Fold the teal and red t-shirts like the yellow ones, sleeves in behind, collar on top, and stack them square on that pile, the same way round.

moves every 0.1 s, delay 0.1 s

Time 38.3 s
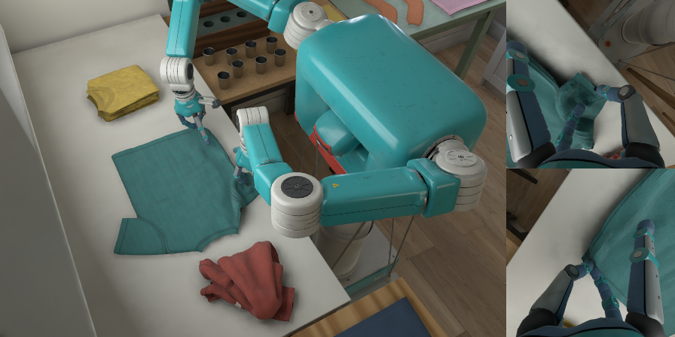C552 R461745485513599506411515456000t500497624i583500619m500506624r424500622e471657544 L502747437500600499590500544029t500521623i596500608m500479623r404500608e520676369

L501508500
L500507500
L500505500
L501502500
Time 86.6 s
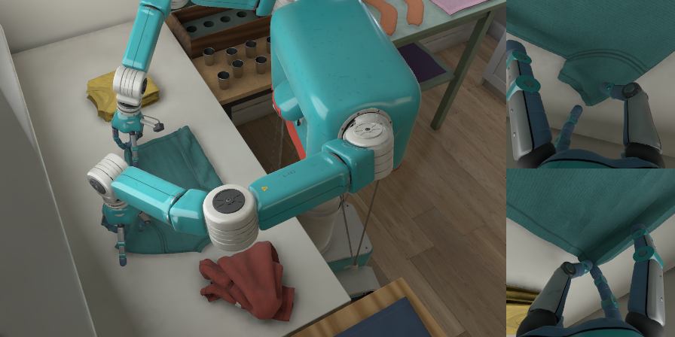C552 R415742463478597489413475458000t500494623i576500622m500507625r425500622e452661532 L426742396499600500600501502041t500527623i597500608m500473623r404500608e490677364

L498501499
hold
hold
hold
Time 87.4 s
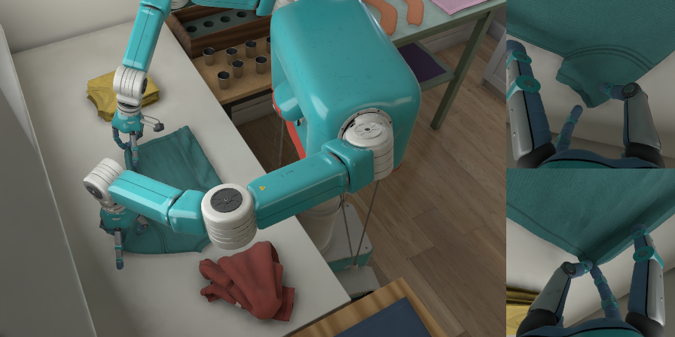C552 R415742463478597489413475458000t500494623i576500622m500507625r425500622e452661532 L425746396500600500600500500041t500527623i597500608m500473623r404500608e490679365

L502511500
L502510500
L501508500
L501506501
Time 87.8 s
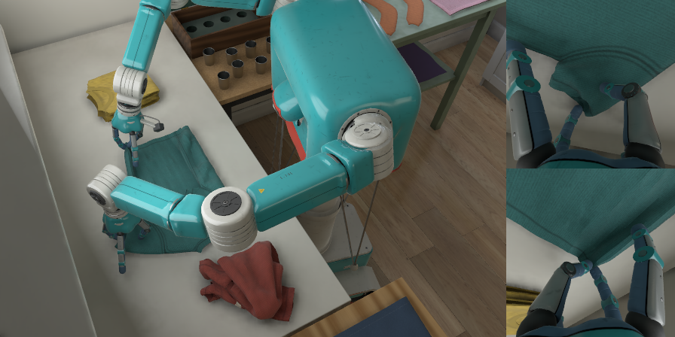C552 R415742463478597489413475458000t500494623i576500622m500507625r425500622e452661532 L425751395500600500600500500041t500527623i597500608m500473623r404500608e490681365

L501503501
hold
L501501500
hold
Lt500497501m500504500
L502501500t500496501m500505500
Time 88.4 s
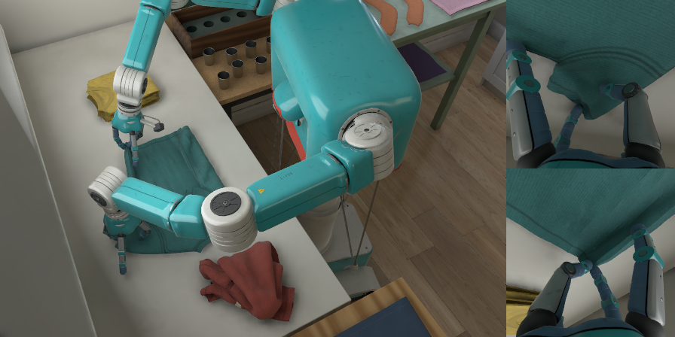C552 R415742463478597489413475458000t500494623i576500622m500507625r425500622e452661532 L426751396500600500600500500040t500526623i597500608m500473623r404500608e490682365

Lm500505500
L502501500t500495500m500505500
L503501500t500495500m500505500
Lt500495500m500505500
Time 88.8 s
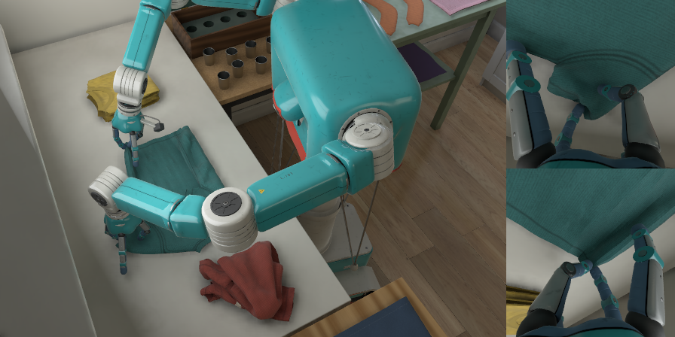C552 R415742463478597489413475458000t500494623i576500622m500507625r425500622e452661532 L426751396500600500600500500030t500521623i597500608m500479623r404500608e490681365

L502501500t500495500m500505500
L502501500t500495500m500505500
L503501499t500496500m500505500
L503501499t500496500m500505500
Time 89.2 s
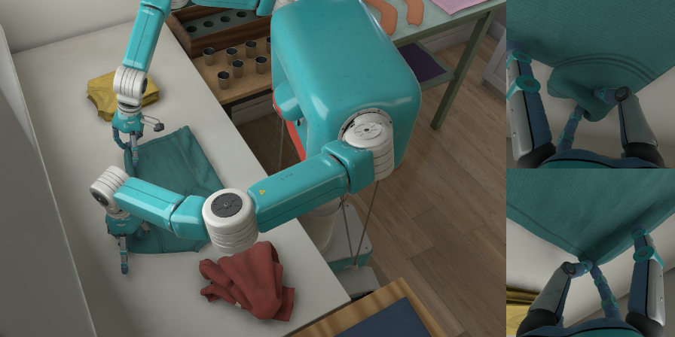C552 R415742463478597489413475458000t500494623i576500622m500507625r425500622e452661532 L427751396500600500600500500018t500515623i597500608m500484623r404500608e491681364

Lt500496501m500505500
L502501500t500496501m500505500
L503501500t500496500m500505500
L503501499t500495500m500505500
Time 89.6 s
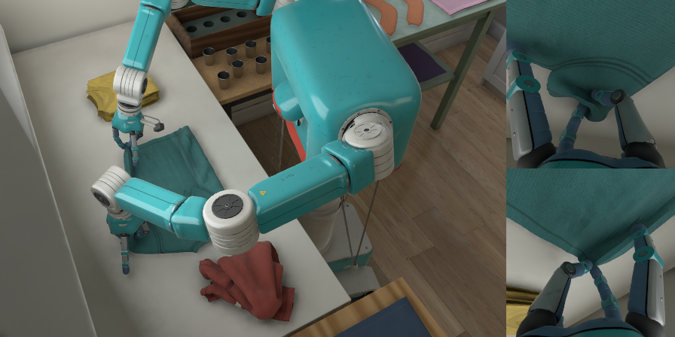C552 R415742463477597489413475458000t500494623i576500622m500507625r425500622e452661532 L427751396500600500600500500007t500510623i597500608m500489623r404500608e491681363

Lt500495500m500506500
L502501500m500506499
L502502500t500500499m500507501
Lt500489494i498500501m500516491r502500502
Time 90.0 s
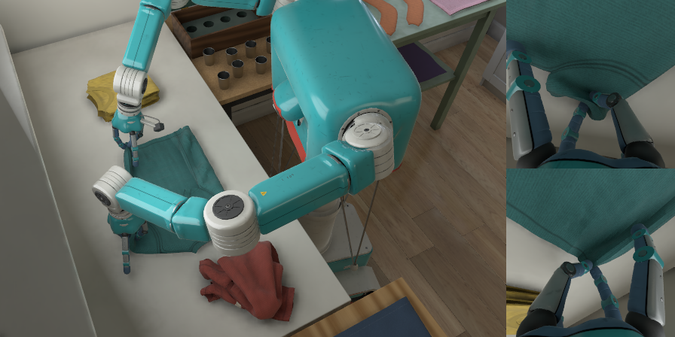C552 R415741463477597489413475458000t500494623i576500622m500507625r425500622e452661532 L428751396499600500600501500002t500507624i597500608m500492625r404500608e491681363

Lt500480487i496500503m500528479r505500504
Lt500472480i495500504m500535467
Li495500504r505500504
Li495500504r505500504
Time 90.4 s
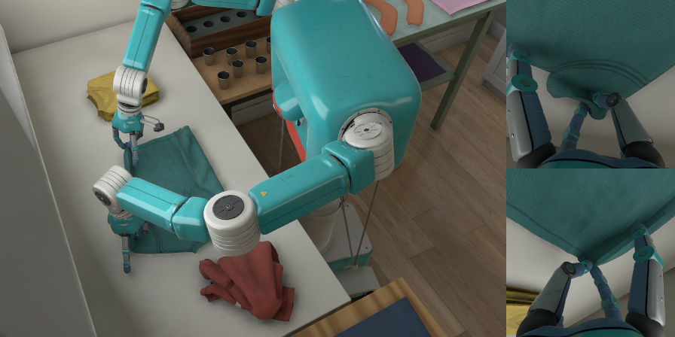C552 R415742463477597489413475458000t500494623i576500622m500507625r425500622e452661532 L428751396499600500600501500000t500507623i593500611m500493625r408500612e491681363

Li495500504r505500504
L502502500i494500504r506500504
L503499500i494500504r506500504
L503496501500499501500i494500504r505500503
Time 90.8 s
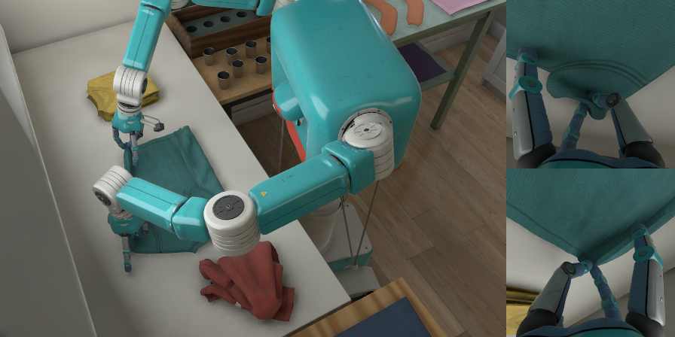C552 R415742463478597489413475458000t500494623i576500622m500507625r425500622e452661532 L428751396499600500600501500000t500506623i587500616m500493625r414500616e491681363

L503491501499498503500i494500503r506500503
R501498500 L504487502499498503500i494500503
L504486502500498503500i495500503r504500502
L503487502500498503500i495500503r504500502e503489495
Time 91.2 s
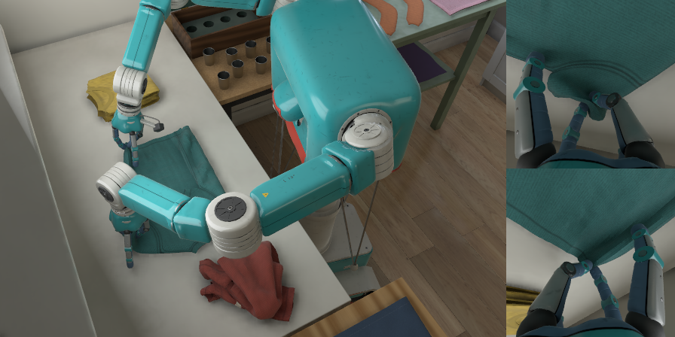C552 R415741463478597489413475458000t500494623i576500622m500507625r425500622e452661532 L429747396496600499600504503000t500506623i580500620m500493625r420500620e493678360

L503488501500498503500i496500502r504500502
L503490502500499502500i498500501
L502494501i499500500
Li499500500
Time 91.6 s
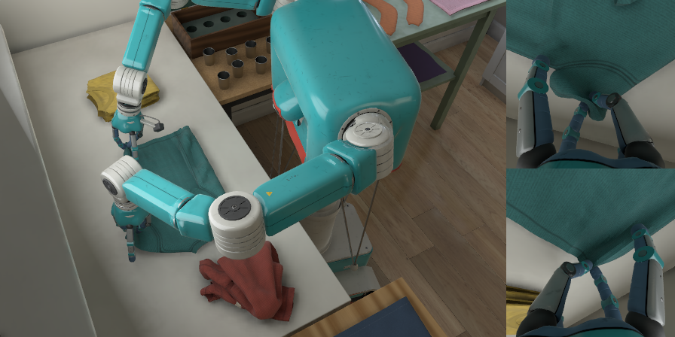C552 R415741463478597489413475458000t500494623i576500622m500507625r425500622e452661532 L430743397492600499600508505000t500506623i576500622m500493625r424500622e494675358

hold
hold
hold
R503498501 L504495502500498502500
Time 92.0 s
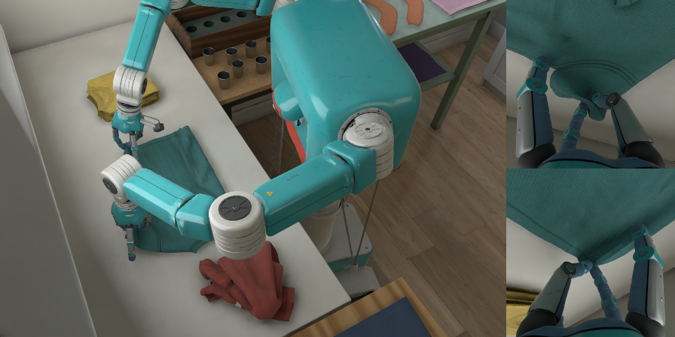C552 R415742463478597489413475458000t500494623i576500622m500507625r425500622e452661532 L430743397492600499600508505000t500506623i575500622m500493625r424500622e494675358

R504497502499500502500 L508491504500495503500
R505496503499500503500 L510489505499494503500
R506497503499500503500 L511489505499493504500
R507497503498500503500 L512489506499492504500m500536468
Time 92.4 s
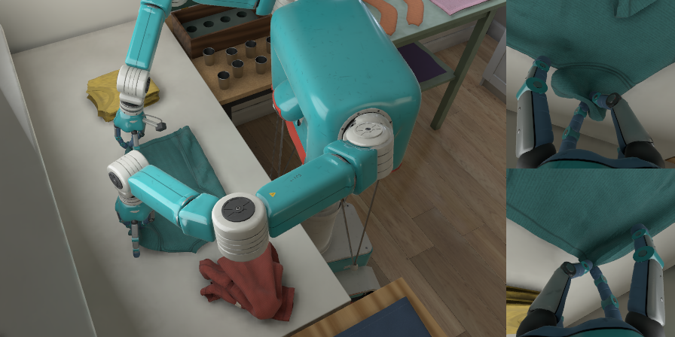C552 R417741464475596488413472458000t500494623i576500622m500507625r425500622e452660534 L433740398488599498599512512000t500506623i575500622m500493625r424500622e496672355

R508497504498500503500 L513489506499492504500
R508498504498500503500 L514491507499491505500
R508499505499500503500 L515493508499490505500
R509499504499500504500 L516496508499490506500
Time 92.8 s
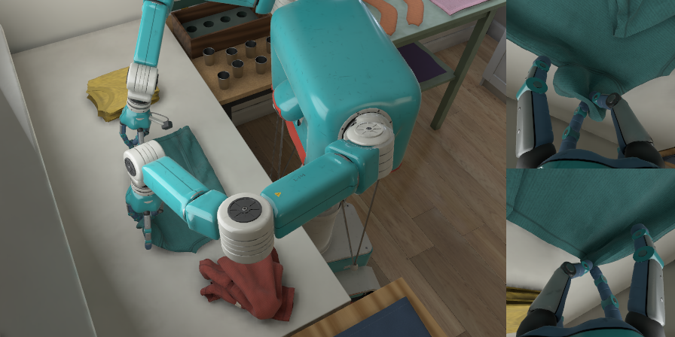C552 R420741465471594486415467459000t500494623i576500622m500508625r425500622e452658537 L438736401481598495595519525000t500506623i575500622m500493625r424500622e498668353

R510499504498500504500 L517498508498490506500
R510500505497500504500e501495505 L517499509497490506500
R509502505498500504500 L516500510497490506500t500475481
R509502504498500504500 L516501510497490506500
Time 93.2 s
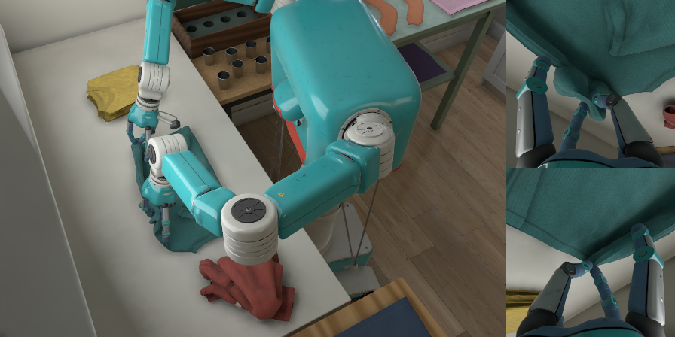C552 R424741467465592483417461460000t500495623i576500622m500508625r425500622e453655539 L445736404473596488588529538000t500506623i575500622m500492625r424500622e499667352

R510503504498500504500 L517502509497490506500
R509503505 L516502510497490506500
R508503505499499502500 L516502510497490505500
R508503504 L515505509497491504500
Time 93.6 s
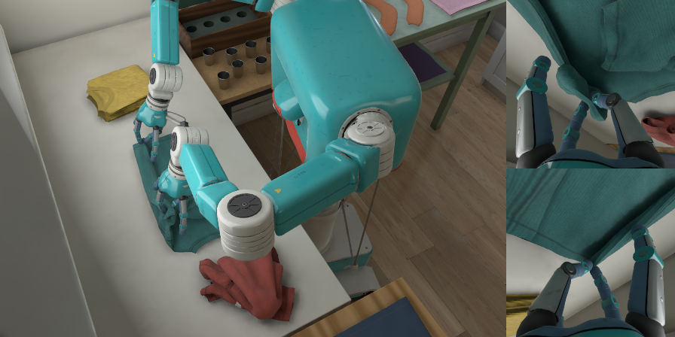C552 R427743469461590481419456461000t500495623i576500622m500508625r425500622e453656541 L452737408467592479578539549000t500506623i575500622m500492625r424500622e496668355

R508504503499500501500 L514507508497491504500
R506504503 L513509508497492503500
R506504503500500501500 L512509508498493503500
R505503503 L511508507498494503500
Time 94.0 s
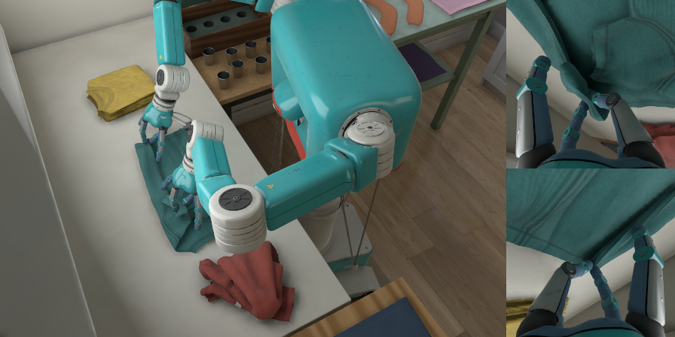C552 R430745470459589480420455461000t500495623i576500622m500508625r425500622e453658542 L458741411465589471569545557000t500506623i575500622m500492625r424500622e493671360

R505502502500500501500 L510507505498495502500
L506504503499497501500
hold
hold
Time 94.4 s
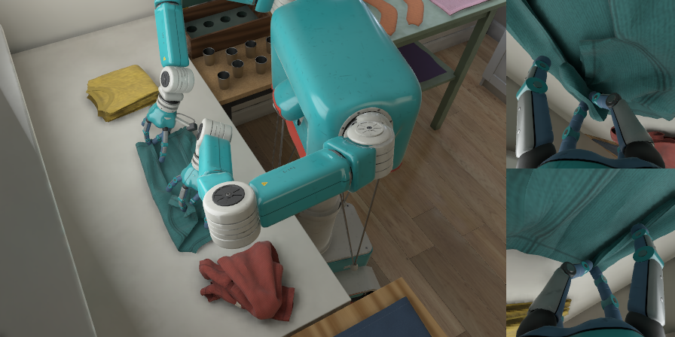C552 R431747471458589480420454461000t500495623i576500622m500508625r425500622e452659542 L461743413465588467564548560000t500506623i575500622m500492625r424500622e491673363

hold
hold
R501498500501500498500e501495496 L500498500502500499500
R501498500501500496500t500519486i503500498m500469474r496500498 L500498500503500497500t500481486i504500498m500530475r497500499
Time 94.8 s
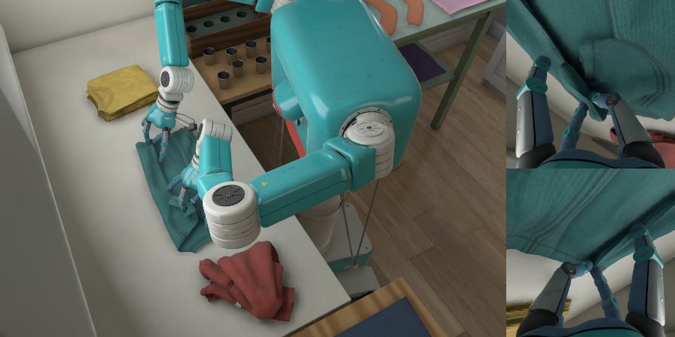C552 R431747471459589480420454461000t500495623i576500622m500508625r425500622e453658542 L461744413465588468565547560000t500506623i575500622m500492625r424500622e492673362

R501498500502500496500t500502495i512500494m500490489r488500493 L501499500504500496500t500498495i512500493m500510490r489500494
R501499501503500495500t500485499i515500491m500512497r486500492 L502499501505500496500t500515499i514500492m500488497r486500492
R501498501503500494500t500481500i514500491m500518498r484500490 L503498501505500495500t500519501i516500490m500482499r484500489
R502498500503500494500t500478501i508500494m500521500r487500491 L503498502505500494500t500521502i513500491m500479501r488500491
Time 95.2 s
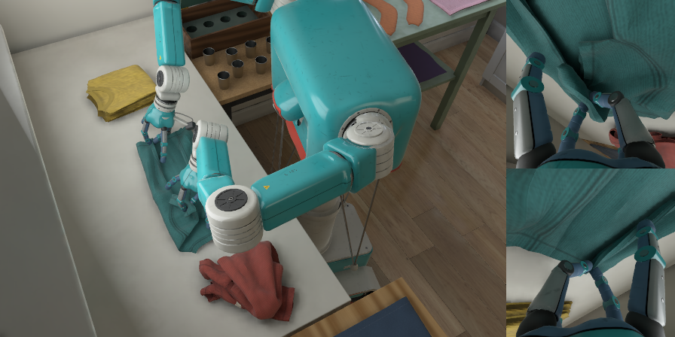C552 R432747471466592483417462460007t500489621i588500616m500509621r414500616e453656541 L462744413471592474567539563008t500512621i585500616m500491621r413500616e493673359

R502498501504500493500t500489501i506500495m500513501 L504498503506500494500t500510501m500487501r493500494
R503498501505500492500t500497501i505500496m500505501 L505499503507500493500t500503500
R503499501505500491500 L506500504507501492500t500499500m500499500r498500498
R504500503505500490500i503500497 L508500506508502492500
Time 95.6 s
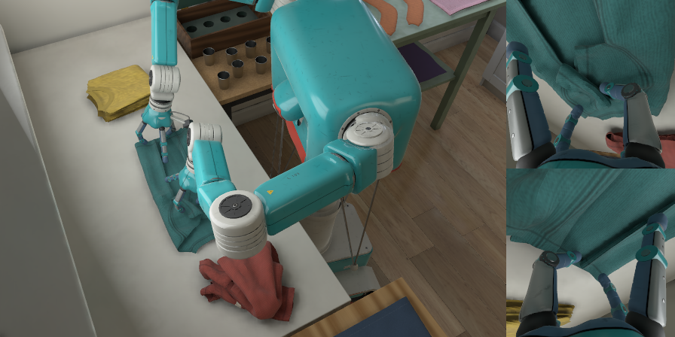C552 R433746471476597489413474458039t500474623i592500612m500526623r404500609e453657539 L463744415481597482571526566039t500526623i596500609m500474623r405500609e495674357

R506500504505500489500i503500497 L510500508508502492500t500499500
R507500503506500489500i503500497 L512501510508502491500
R508500503506500489500i502500498 L513501511508502491500m500501500
R508500504505500490500i502500498 L513500510508502492500
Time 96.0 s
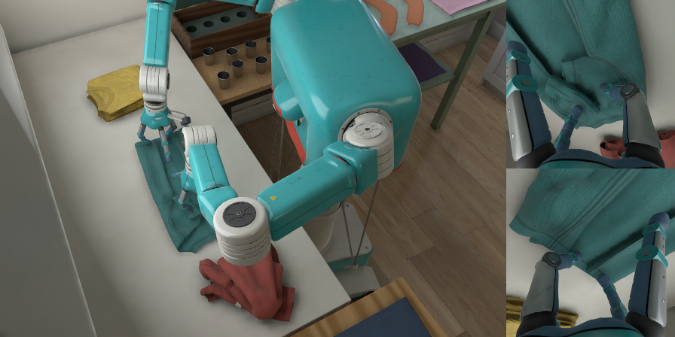C552 R436747472493600497410492456037t500475623i593500612m500526623r404500609e452659537 L468745419494600494575508565038t500525623i596500609m500474623r404500608e496676355

R509498505504500492500 L514499510506503493500
R510497505503500494500i504500496 L515497511505503495500
R510496505502500496500 L514496511504503496500
R509494505502500496500 L512495509503503496500
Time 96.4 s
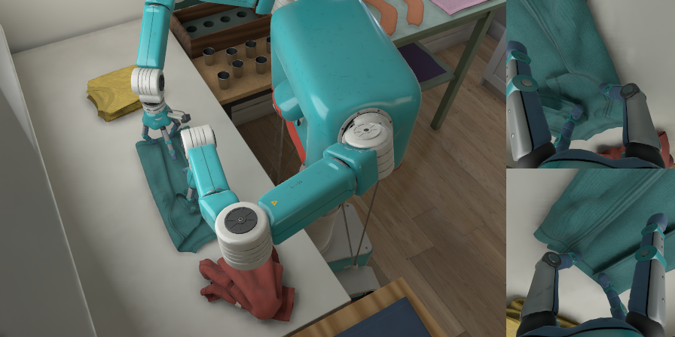C552 R440747474505600502410505456037t500475623i592500613m500526623r404500609e452660537 L474744423504600503578495562037t500525623i596500609m500475623r404500608e497678354

R508491503e502491502 L509493506501503498500
R507489502500500500500e502490501 L506490502500503501500
R507484501499500503500 L504485499499504502500
R507479500498500504500 L504481497498504503500
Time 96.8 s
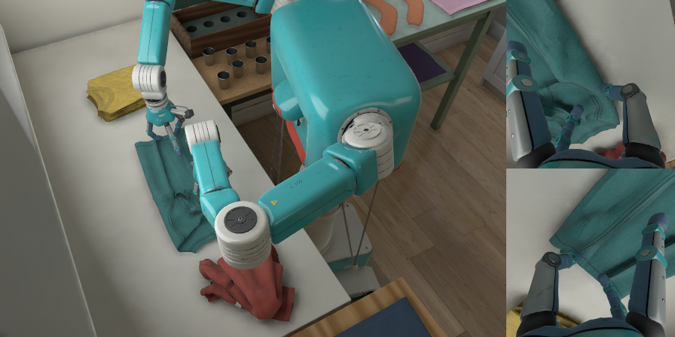C552 R443743476507600503410507456037t500475623i592500612m500526623r404500609e453656539 L478741425506600505581493559037t500525623i596500609m500475623r404500608e497676354

R506475499498500503500 L505479495498504503500
R506474498499500503500 L505478494498503503500
R505475498499500503500 L504479494498503502500
R504479498499500502500 L504481495498503502500
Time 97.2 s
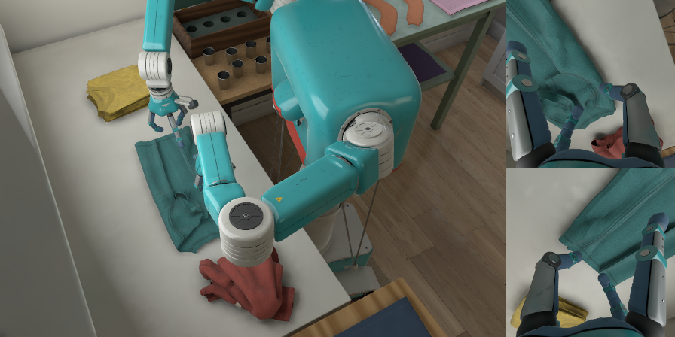C552 R445733475501600501410502456037t500475623i592500612m500526623r404500609e455649541 L479732423501600501584498554037t500525623i596500609m500475623r404500608e498670352

R503487499 L502488498e502489499
L501495499
hold
hold
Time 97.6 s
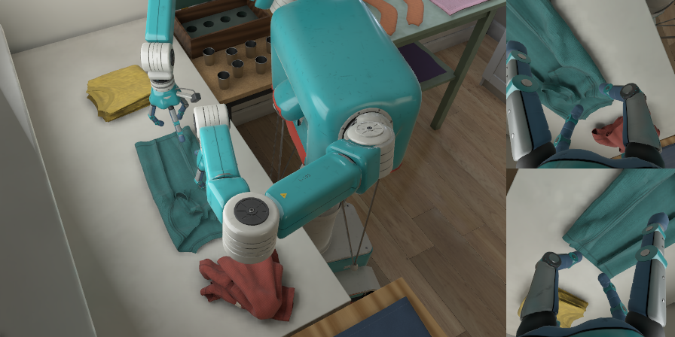C552 R446729475500600500410500456037t500475623i592500612m500526623r404500609e455648542 L480728421500600500585500552037t500525623i596500609m500475623r404500608e499667352

B500500501
B500500510
B500500526
R501498499 B500501543
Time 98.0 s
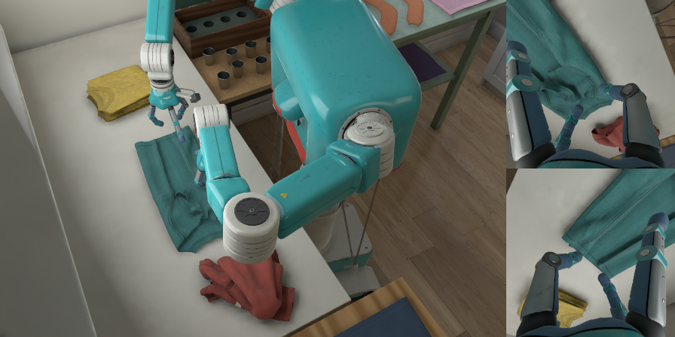C552 R446729473500600500411500454037t500475623i592500612m500526623r404500609e453648539 L480729420500600500584500554037t500525623i596500609m500475623r404500608e503667350

L502499499 B500502554
R500499499 B500504560
B500506561
B500508554
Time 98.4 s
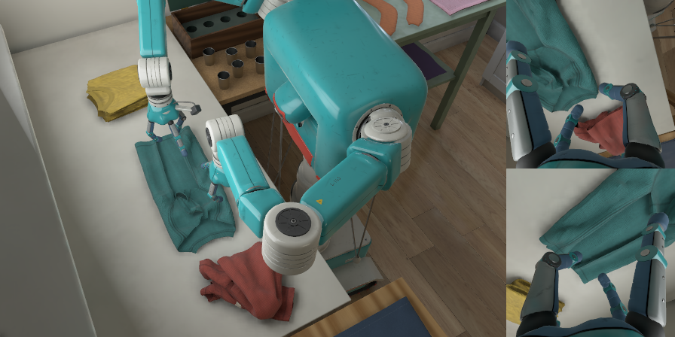C552 R446729455500600500420500440037t500475623i592500612m500526623r404500609e442648521 L490729410500600500574500567037t500525623i596500609m500475623r404500608e524667344

B500511540
B499513524
hold
R501498503 L501498502
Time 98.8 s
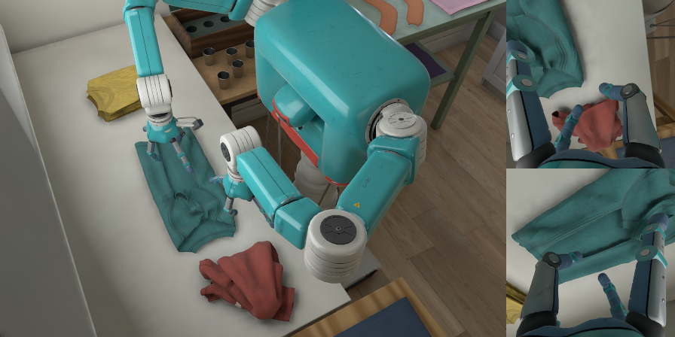C552 R447729445500600501426501432037t500475623i592500612m500526623r404500609e438648512 L495729404500600500567500574037t500525623i596500609m500475623r404500608e534667343

hold
hold
hold
hold
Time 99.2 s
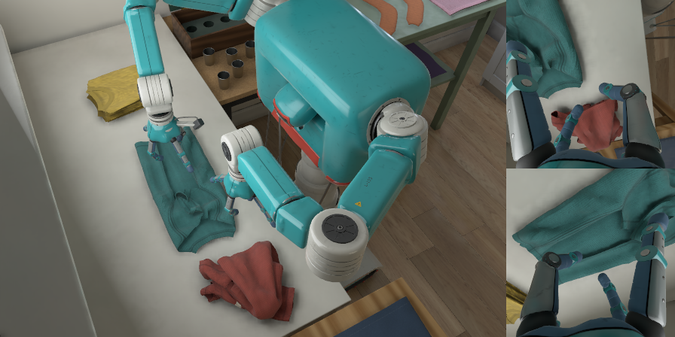C552 R448729445500600500427500432037t500475623i592500612m500526623r404500609e438648513 L496729404500600500567500575037t500525623i596500609m500475623r404500608e534667343

hold
hold
hold
R505498501500497500500 L495498496500498500500 B500500500
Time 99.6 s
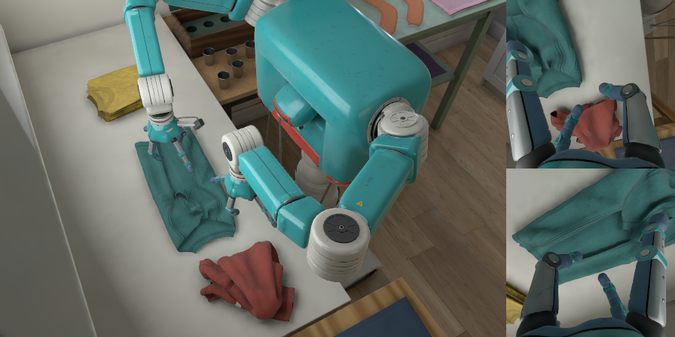C552 R448729445500600500427500432037t500475623i592500612m500526623r404500609e438648512 L496729404500600500566500575037t500525623i596500609m500475623r404500608e535667343

R510497502500494500500 L490497491500496500500
R513496502500493500500 L488497488500495500500
R514497502500492500500 L486497487500494500500
R515498500500491500500 L483497486500493500500
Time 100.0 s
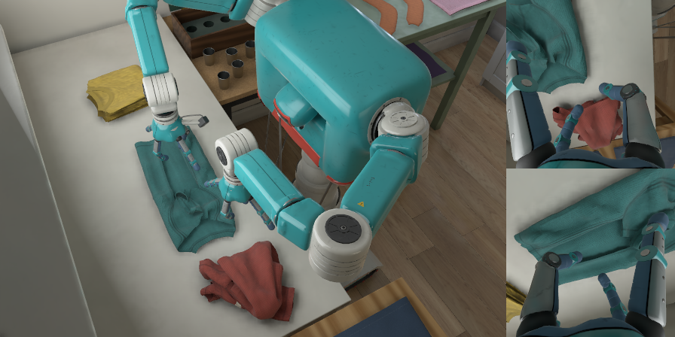C552 R452728446500600500433501426037t500475623i592500612m500526623r404500609e438647512 L491728400500600500562500579037t500525623i596500609m500475623r404500608e535667343

R517498499500490500500 L482498486500493500500
R518497498500489500500 L481498486500492501500
R519497497499488500500 L481498486499492501500
R518498495499488500500 L481497487499492500500
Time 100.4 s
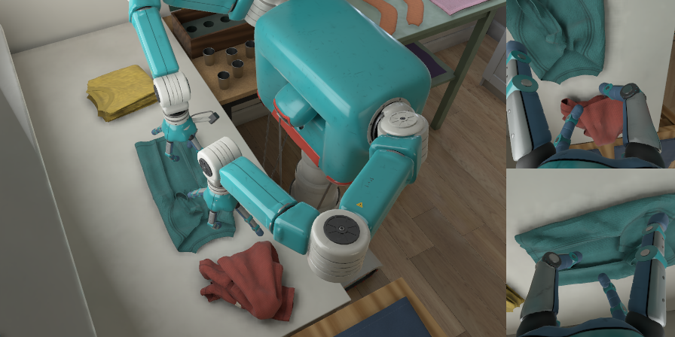C552 R459727445500600500446500416037t500475623i592500612m500526623r404500609e439647509 L483728394500600501552500585037t500525623i596500609m500475623r404500608e534668344

R518499492500487500500 L481497488500491500500
R517498490500487500500 L483498489500490500500
R516498488500488500500 L484499490500490501500
R515500485500489500500e507501481 L486499492500490501500
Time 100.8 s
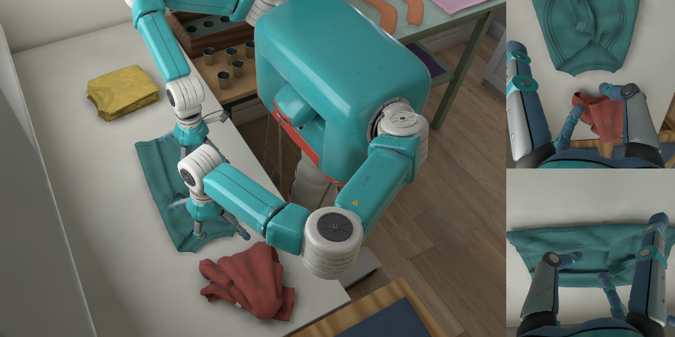C552 R467727441500600500463500407037t500475623i592500612m500526623r404500609e440647503 L474727389501600500539500592037t500525623i596500609m500475623r404500608e532668345

R515502482500490500500e508502479 L488500494500490500500
R516504480500490500500e509505477 L488502496500490500500
R516505478500490500500 L488504498500490500500
R517507476500491500500 L489507499500490500500
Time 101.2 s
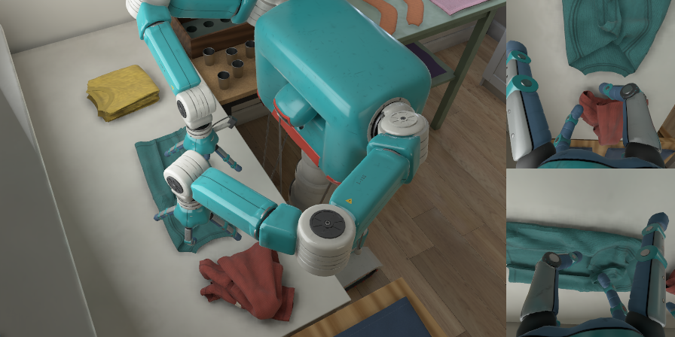C552 R473729432500600500479500402037t500475623i592500612m500526623r404500609e444649492 L468728386500600500525500597037t500525623i596500609m500475623r404500608e529669348

R517509475499492500500 L489509500499490501500
R517510475499492500500 L490510502499490501500
R516510474500492500500 L491511504500491500500
R516510474500492500500 L492511504500492500500
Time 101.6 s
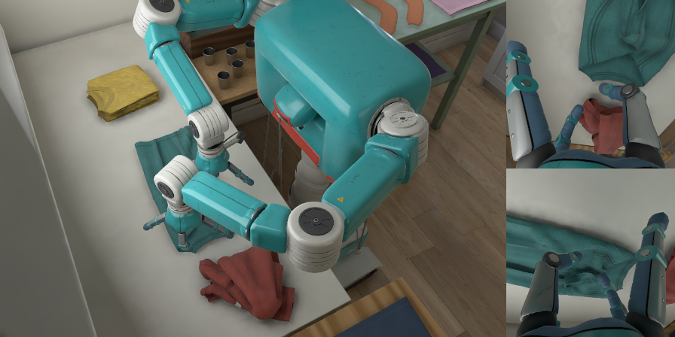C552 R480734421500600500492500400037t500475623i592500612m500526623r404500609e450656481 L463733387500600500510500600037t500525623i596500609m500475623r404500608e525672351

R515510475499492500500 L492511504500492500500
R514510477499493500500e517512479 L494510506500493500500
R513510478500494500500e518512480 L496510506500493501500
R512508479500495501500e518511482 L497509505500494501500
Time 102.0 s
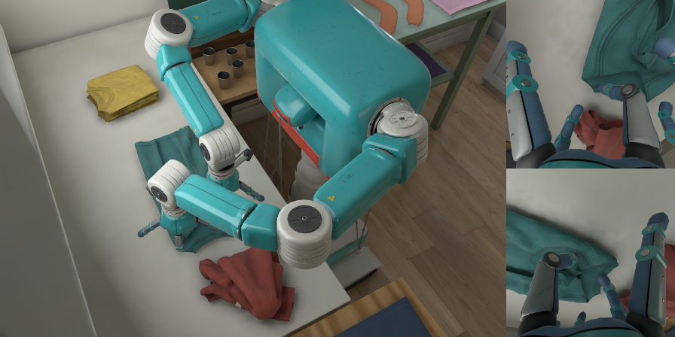C552 R486739410501600500503500400037t500475623i592500612m500526623r404500609e457661471 L460738389500600500498500600037t500525623i596500609m500475623r404500608e522675353

R510507483500496501500 L497508504500495500500
R506503491 L498503503
R503500498499499500500
L501498501
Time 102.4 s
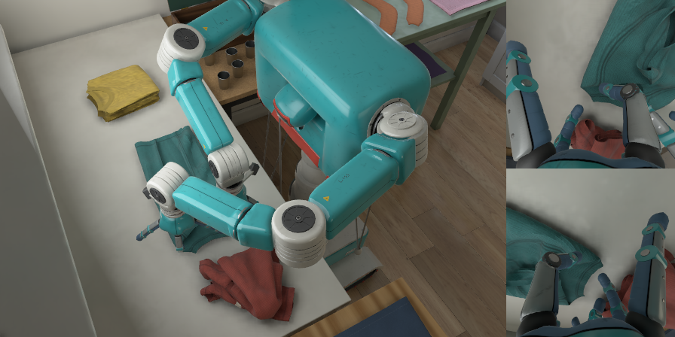C552 R489742404500600500508500400037t500475623i592500612m500526623r404500609e461664467 L459742390500600500492500600037t500525623i596500609m500475623r404500608e521677355

hold
R500499500
R500501500500501500500 L500501501
R500504500500502500500 L500504501500501500500
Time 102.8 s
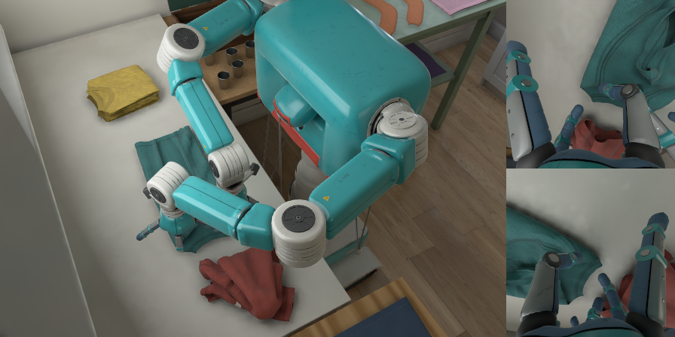C552 R489742404500600500508500400037t500475623i592500612m500526623r404500609e461665467 L459742391500600500492500600037t500525623i596500609m500475623r404500608e521677355

R500506500500502500500 L500507502500502500500
R500508499500502500500 L499508502500503500500
R499509499500503500500 L499509502500503500500
R499509499500503500500 L499510502500503500500
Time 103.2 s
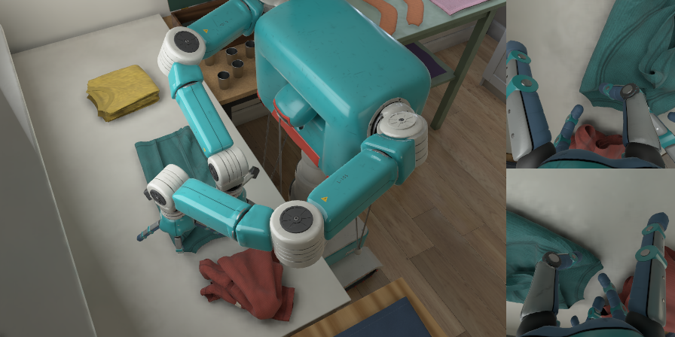C552 R489745403500600500505500400037t500475623i592500612m500526623r404500609e462667466 L458745391500600500496500600037t500525623i596500609m500475623r404500608e520679356

R499508499500503500500 L499509503500503500500
R500507499500503500500 L499508502500503500500
R500506500500502500500 L499507502
R500505500500502500500 L500505502500502501500
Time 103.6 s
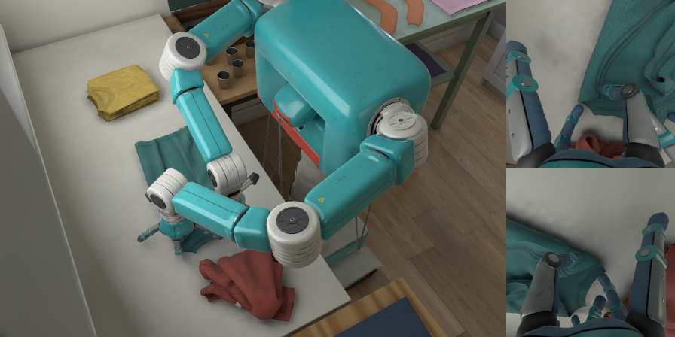C552 R488749403500600500500500400037t500475623i592500612m500526623r404500609e462670466 L457750392500600500500500600037t500525623i596500609m500475623r404500608e519682357

R500503500 L500502501
hold
Lt500502501
hold
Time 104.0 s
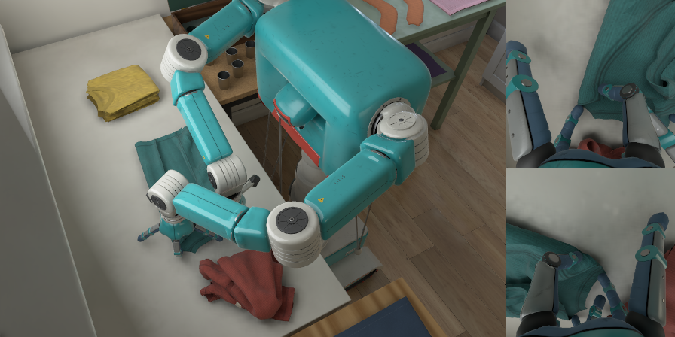C552 R488750403500600500498500400037t500475623i592500612m500525623r404500609e462670466 L457751392499600500501500600036t500524622i596500609m500475623r404500608e519682357

Lt500503501
Rt500502500m500497500 Lt500500501m500502500
R500501501t500505500m500495500 L501502501t500497501m500504501
R500501502
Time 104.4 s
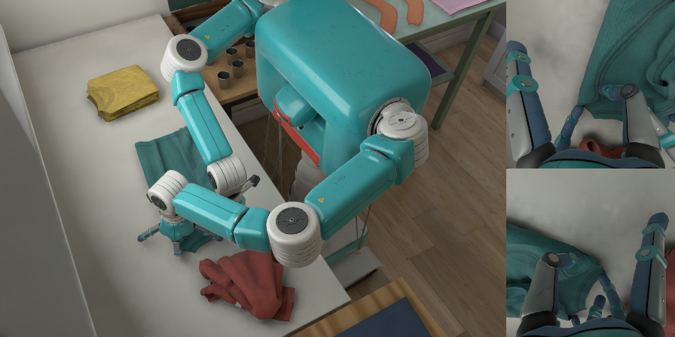C552 R488750403500600500499500400036t500476623i592500612m500524623r404500609e462670466 L457751392499600501502499600035t500523623i596500609m500476623r404500608e519682357

Rt500504500m500495500 L500501502t500496500m500505500
R500501502t500504500m500495500 Lt500496500m500506499
R500501502t500504500m500495500 L501502501t500496500m500506499
R500501502m500495500 L501502501t500497501m500505500
